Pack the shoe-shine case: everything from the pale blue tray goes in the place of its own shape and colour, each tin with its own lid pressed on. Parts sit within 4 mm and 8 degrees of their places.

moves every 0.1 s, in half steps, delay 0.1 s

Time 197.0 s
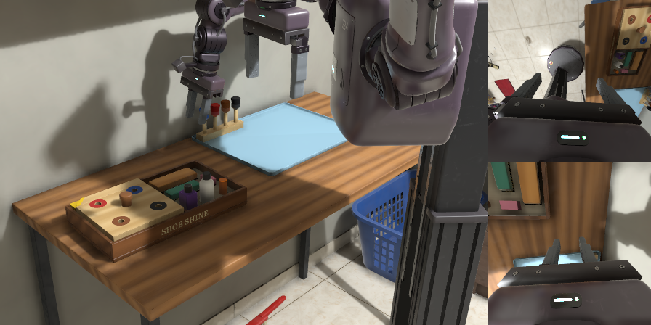C526 R472648623480598500432486572037e552566653 L513579487500600500444500583110e548510418

R538494585494534506500
R536492585494532506500e573530495
R536494585494532506500e569528493
R536494585491534507500e563524489
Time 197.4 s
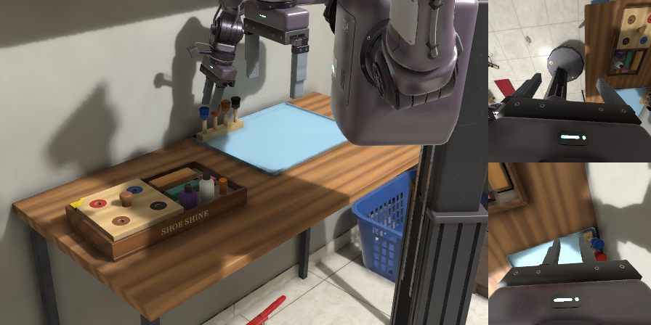C526 R479647643475597500453488587037e569572653 L513579487500600500444500583110e548510418

R540494585492534505500e555516488
R538492585492532505500e547500489
R538494585492532505500
R536492585491532507500
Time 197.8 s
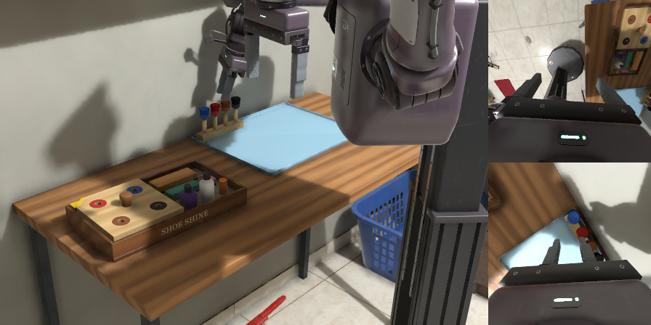C526 R488646662471596500477493597037e580574650 L513579487500600500444500583110e548510418

R536494585489532507500
R533506573492528505500
R524526550496520504500
R514532527498512502500e502508498
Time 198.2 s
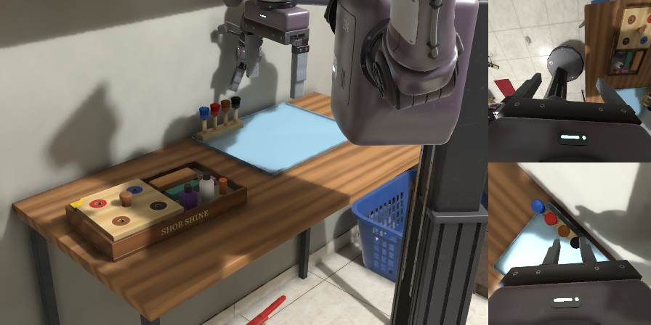C526 R494647678467594500497499600037e584574649 L513579487500600500444500583110e548510418

R505522510e498506500
R502510500500500500500e498504500
hold
hold
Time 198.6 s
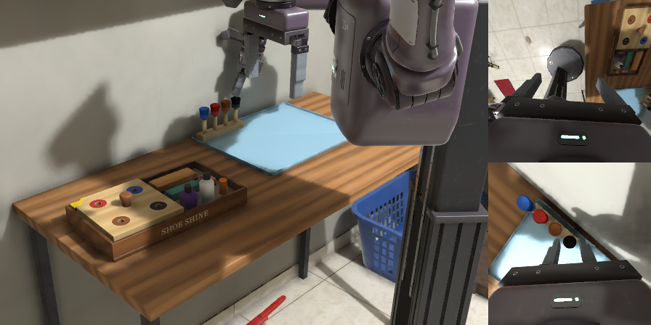C526 R495652680466594500500500600037e584576648 L513579487500600500444500583110e548510418

R502498498
hold
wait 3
R502498494
hold
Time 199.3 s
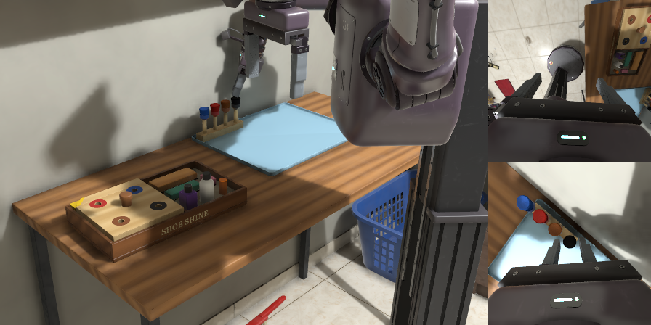C526 R495652680466594500500500600037e584575649 L513579487500600500444500583110e548510418

hold
hold
R500514498
R502532498
R502538498500500502500
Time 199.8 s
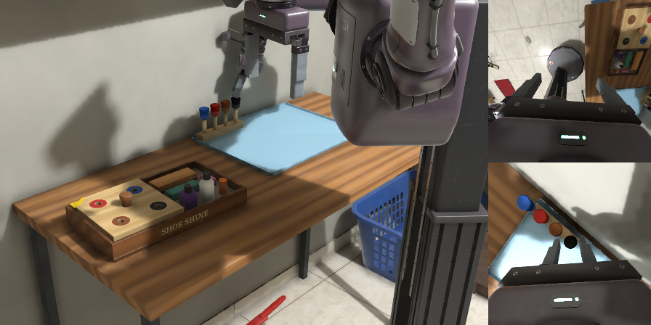C526 R495654679467594500500500600037e584575649 L513579487500600500444500583110e548510418

R502536498
R502526498
R502514498
R502506498
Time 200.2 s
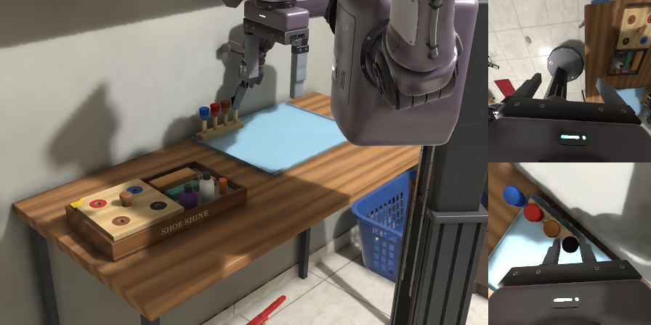C526 R495662680466594500500500600037e583576649 L513579487500600500444500583110e548510418

hold
hold
hold
R502496498500500500495
hold
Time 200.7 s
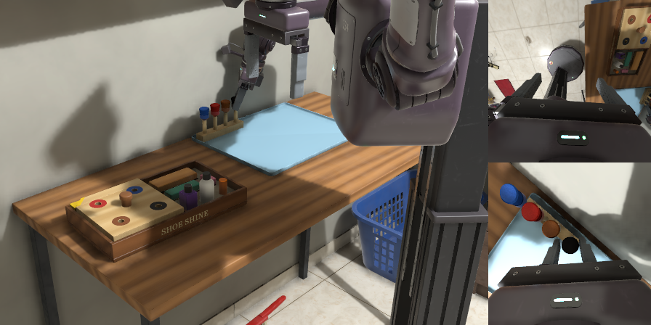C526 R495662680466594500500500600037e583576649 L513579487500600500444500583110e548510418

hold
hold
R502498498500500500495
hold
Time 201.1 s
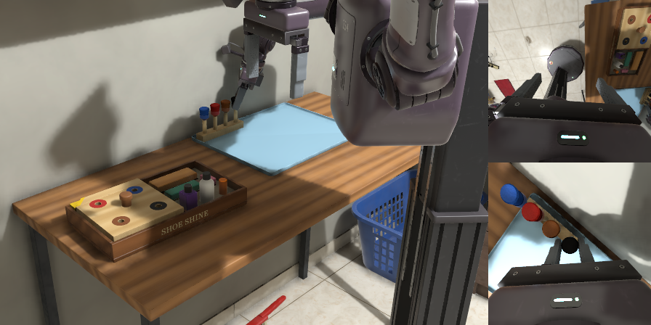C526 R495662680466594500500500600029e583576649 L513579487500600500444500583110e548510418

R502498498500500500495
hold
R502488498500500500495
R502468498
R502442498e508502497
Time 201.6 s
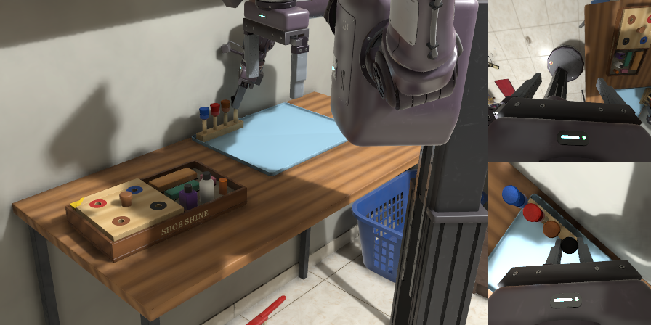C526 R495659680466594500500500600028e584575649 L513579487500600500444500583110e548510418

R502416498
R500400494e506474500
R499396488e504454502
R490414465500498500500e502450504
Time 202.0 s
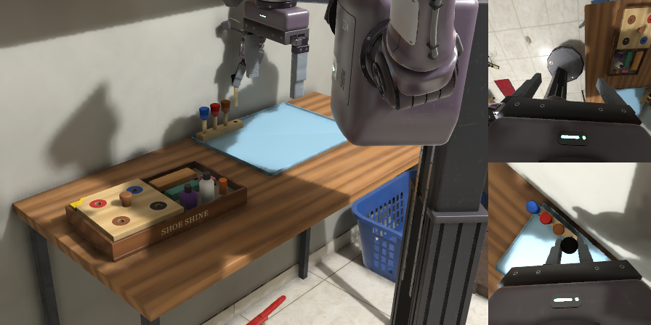C526 R495639679466594500500500600028e586570649 L513579487500600500444500583110e548510418

R481444434500496500500e502456502
R476472410500494500500e498462500 Le498496502
R473492400500494500500
R473504396500494500500
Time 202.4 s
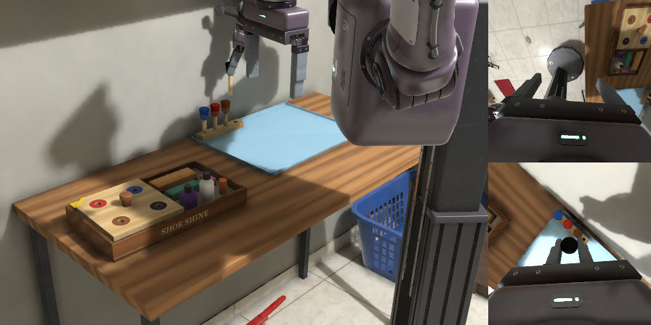C526 R490631664466594499497500600028e586563649 L513579487500600500444500583110e548510418

R473506398500494500500
R471506398498492500500
R471504398498492500500
R473504396500494502500
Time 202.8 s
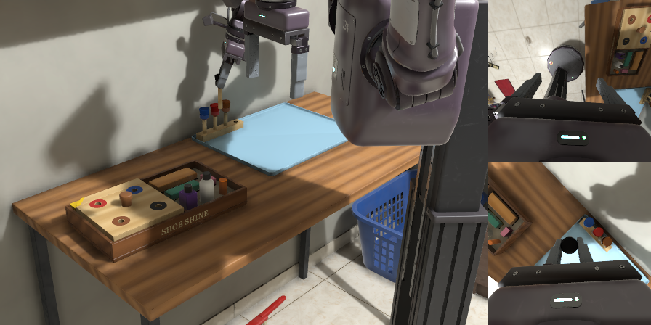C526 R483633638467594497491500600028e579563651 L513579487500600500444500583110e548510418

R473504396500494502500
R473504398500494500500
R473506398500494500500
R473504398500494500500
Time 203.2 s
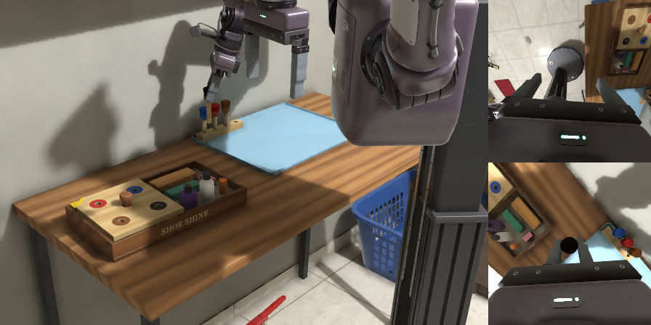C526 R476635615466594496487500599028e564564653 L513579487500600500444500583110e548510418

R473504398500494500500
R473504396498494500500
R473504396498492500500e391506482
R471504398500492500500e386500474
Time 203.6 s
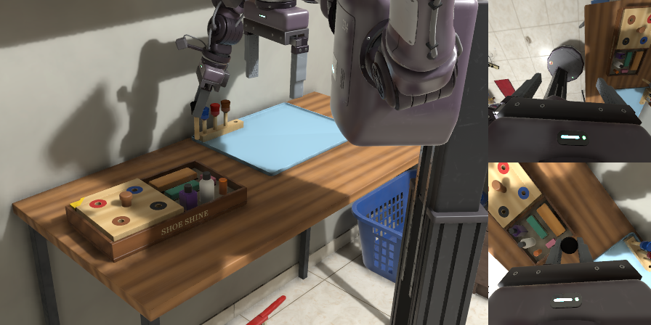C526 R471636595467594494483501598028e547565653 L513579487500600500444500583110e548510418

R471504398500494502500
R473504398500494502500
R475504398500494500500e394494442
R475504398500494500500e399484433
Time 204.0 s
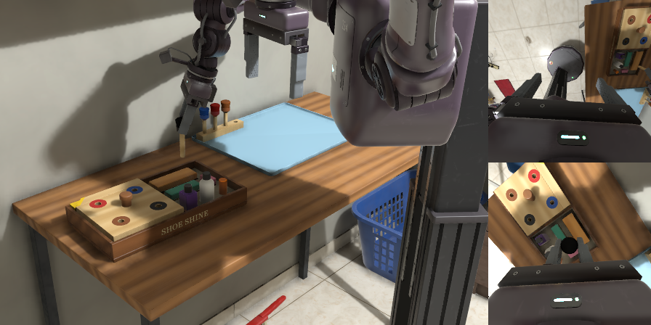C526 R464638569467594492477500597028e517565641 L513579487500600500444500583110e549510418

R473504398500494500500e407476423
R473506398500494502500e418476418
R473506400500494502500
R478516414500494500500
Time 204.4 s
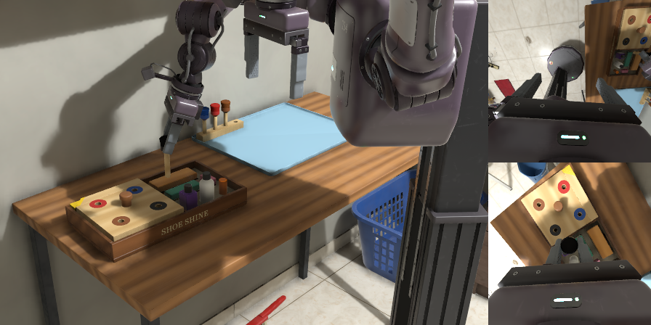C526 R457639547467594491473500596028e498561623 L513579487500600500444500583110e549510418

R484534439
R492540467498498502500
R499526490498498502500
R502512502
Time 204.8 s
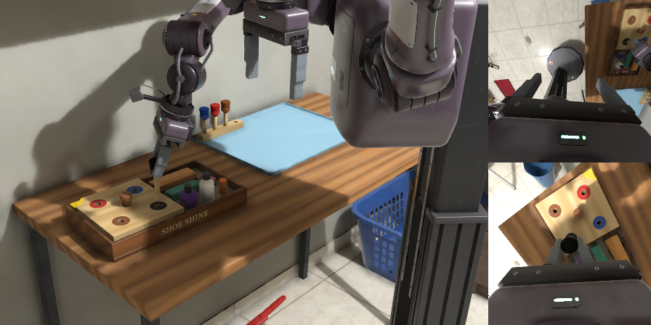C526 R454646537467594490471500596028e493565615 L513579487500600500444500583110e549510418

R504504504
hold
hold
hold
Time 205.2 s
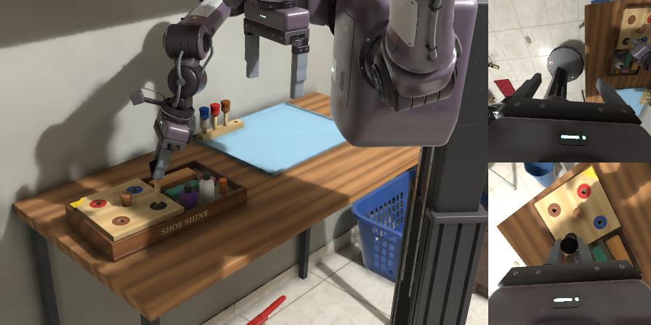C526 R455647538467594490471500596028e493566615 L513579487500600500444500583110e549510418

hold
hold
R502500502
hold
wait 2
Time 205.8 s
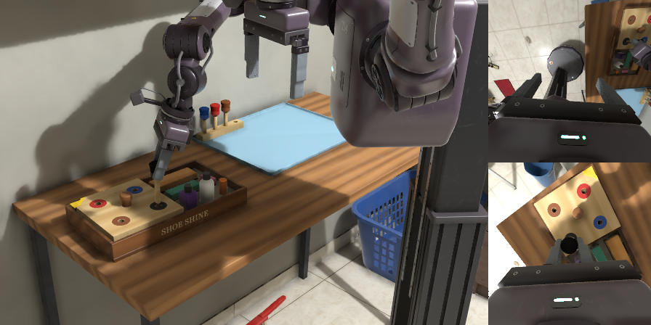C526 R455647538467594490471500596028e494566615 L513579487500600500444500583110e549510418

R504502500
R504506500
R504506500
hold
hold
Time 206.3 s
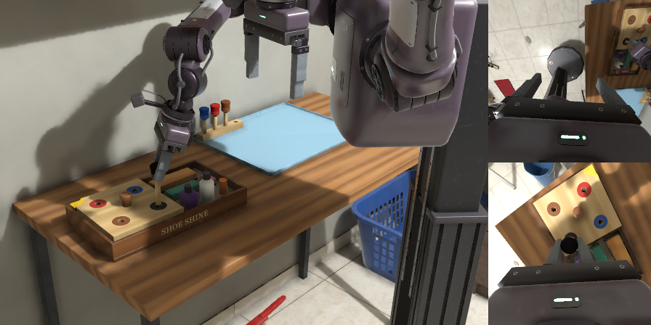C526 R455649538467594490471500596028e494566615 L513579487500600500444500583110e549510418

hold
R500500502
R500502502
R502510502
R502516502
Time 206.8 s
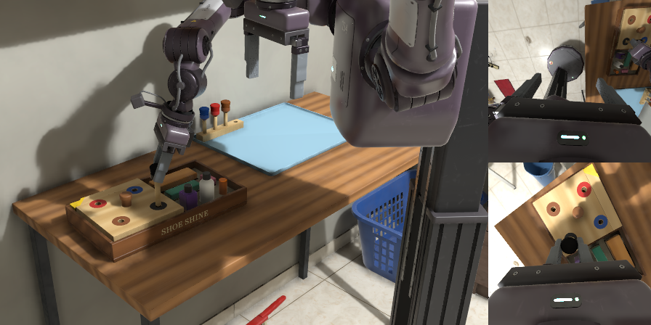C526 R455650538467594490471500596028e494567615 L513579487500600500444500583110e549510418

R502518502
R502518500
R502512500
hold
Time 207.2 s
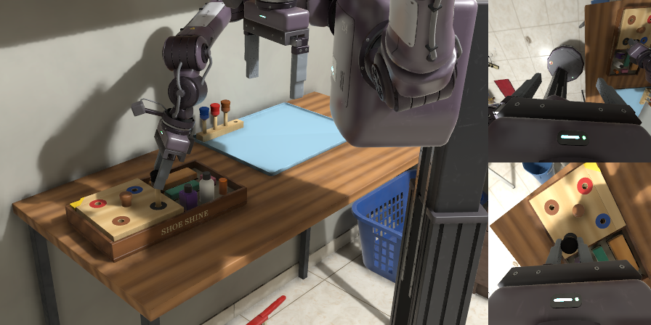C526 R455653538467594490471500596028e494569615 L513579487500600500444500583110e549510418

hold
R502500502500500500510
R502500502500500500508
hold
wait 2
